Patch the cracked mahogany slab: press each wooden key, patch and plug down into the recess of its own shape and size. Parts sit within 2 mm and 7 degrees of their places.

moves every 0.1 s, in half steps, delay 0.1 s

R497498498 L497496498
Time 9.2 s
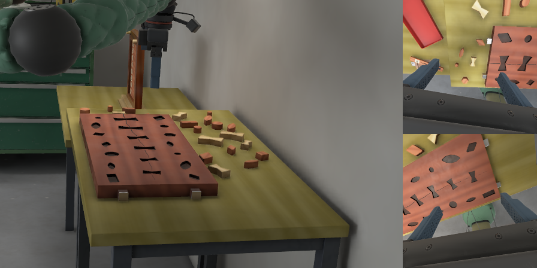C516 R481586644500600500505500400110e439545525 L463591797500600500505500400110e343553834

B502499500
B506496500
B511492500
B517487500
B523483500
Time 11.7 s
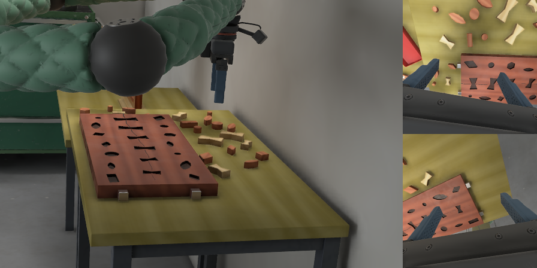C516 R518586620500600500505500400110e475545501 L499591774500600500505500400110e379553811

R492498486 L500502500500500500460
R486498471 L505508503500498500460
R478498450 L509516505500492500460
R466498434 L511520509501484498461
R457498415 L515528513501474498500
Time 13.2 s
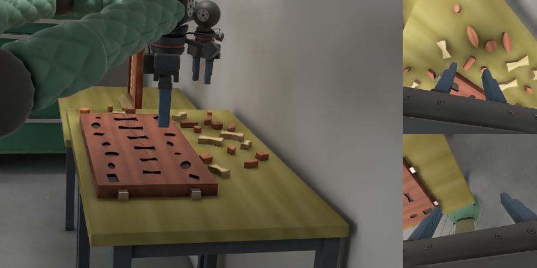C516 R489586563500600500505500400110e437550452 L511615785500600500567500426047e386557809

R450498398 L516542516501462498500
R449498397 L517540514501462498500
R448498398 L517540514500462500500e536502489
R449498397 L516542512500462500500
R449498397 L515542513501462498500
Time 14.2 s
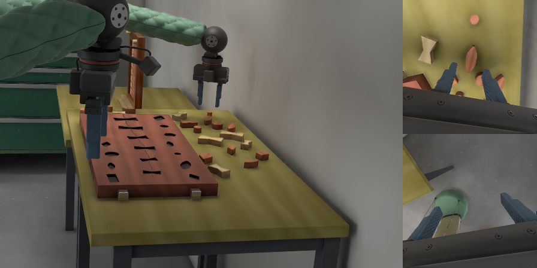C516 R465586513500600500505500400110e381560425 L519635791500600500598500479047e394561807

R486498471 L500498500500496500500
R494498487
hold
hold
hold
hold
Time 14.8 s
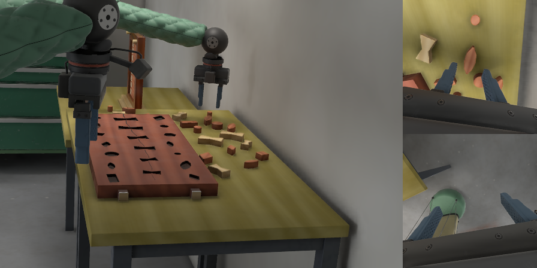C516 R463586508500600500505500400110e373561424 L519636791500600500598500481047e395561806

R497498498 L497494498
R495496497 L495492497
hold
hold
hold
L501512503
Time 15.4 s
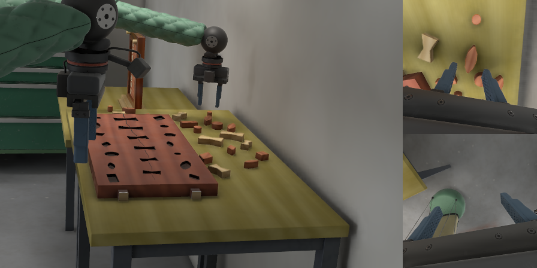C516 R462586508500600500505500400110e372561424 L519635791500600500598500481047e394561807

L501530503501500498500
L501542503
L498544499e521506491
L498536499
L499526497
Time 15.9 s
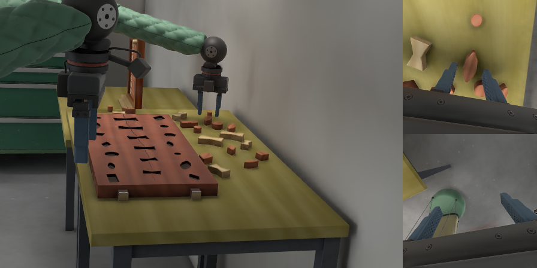C516 R462586508500600500505500400110e372561424 L519644792500600500598500481047e395562806

L498514499
L498508499
hold
hold
L498496499500500500460
L498498499500500500460
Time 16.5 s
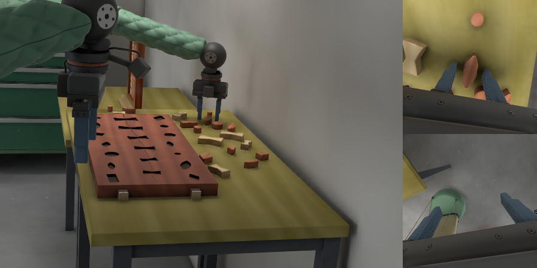C516 R462586508500600500505500400110e373562424 L519648792500600500598500481047e396563806

L498498499500500500460
L498496499500500500460
L498496499500500500474
hold
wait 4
L497482498
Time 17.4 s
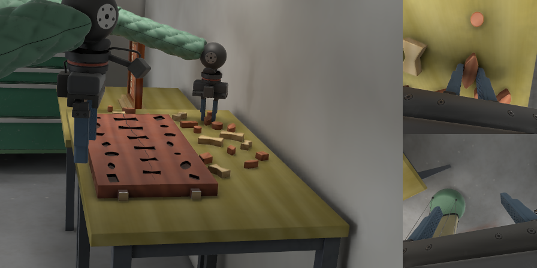C516 R462586508500600500505500400110e373562424 L519648792500600500598500481025e396563806

L495466497
L486448492500498500500
L473436482500496500500
L451430469500492500500
L429434455500492500500
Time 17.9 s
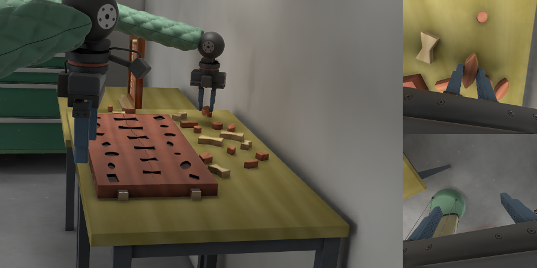C516 R462586508500600500505500400110e373562424 L516637789500600500599500483025e392562807

L415448444500490500500e440490516
L408462440499490502500
L406480439499490502500
L402490437499490502500
L403498435499490502500
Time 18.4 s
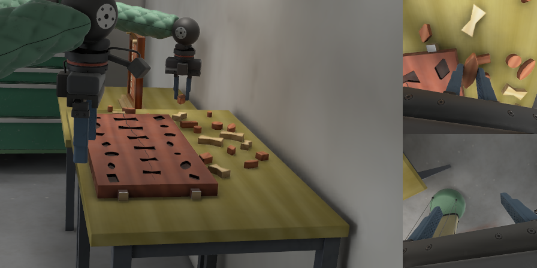C516 R462586508500600500505500400110e373562424 L494628775501600501600499492025e375561812

L402500434499490502500
L402500437500490500500
L401498436500490500500
L402498437497492501500
L402500437499492502500
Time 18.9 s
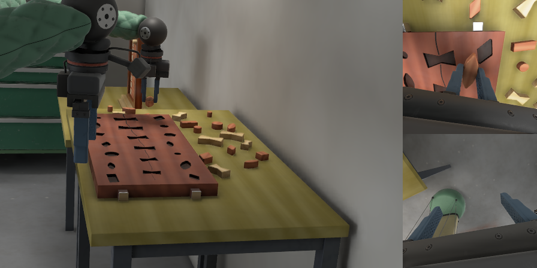C516 R462586508500600500505500400110e373562424 L469627759501600501600499501025e357565814

L402500437499490502500
L402500437499490502500
L404504438499490502500
L406506439500490500500
L420506447500490500500
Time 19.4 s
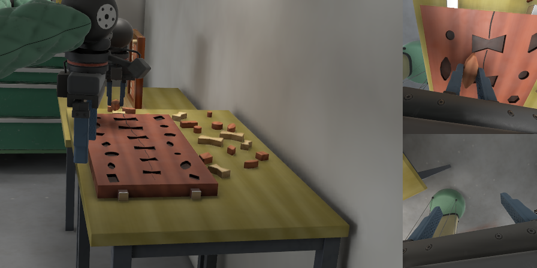C516 R462586508500600500505500400110e373562424 L445628743500600501600500509025e342568815

L434508458497492501500
L458510473497494501500
L474508485
L488504493500498500500
hold
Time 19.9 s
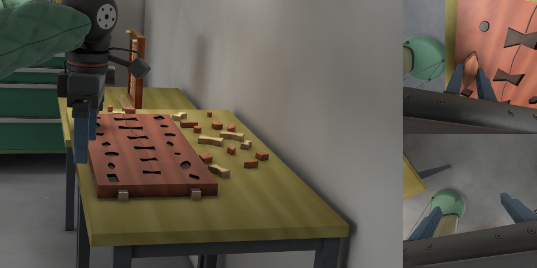C516 R462586508500600500505500400110e373562424 L432631735500600500599500514025e334569814

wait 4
L499500502
hold
hold
hold
L507504495
